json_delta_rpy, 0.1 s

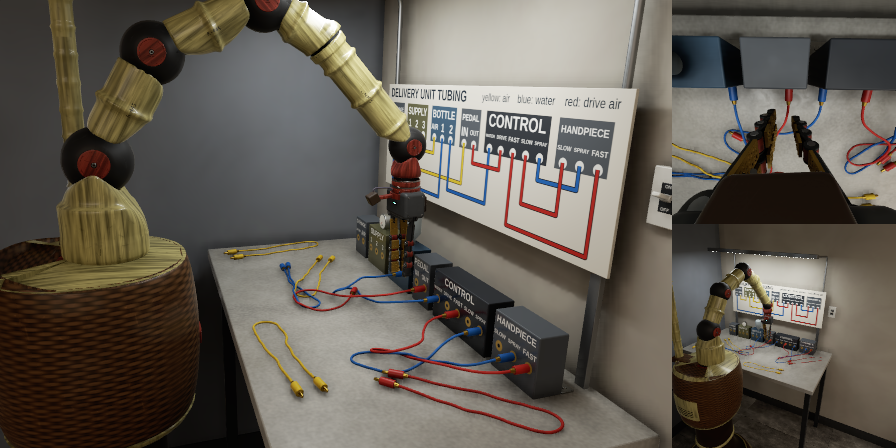R 665 -35 109, 2 0 -100, 4 -100 0, 24. Base. Camera 128 -1084 516, 32 91 -26, 94 -33 2

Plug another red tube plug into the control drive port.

{"arm": {"position": {"x": -8.7, "y": 15.6, "z": 0.8}, "rotation": {"roll": 0.1, "pitch": 0.1, "yaw": 6.5}}}
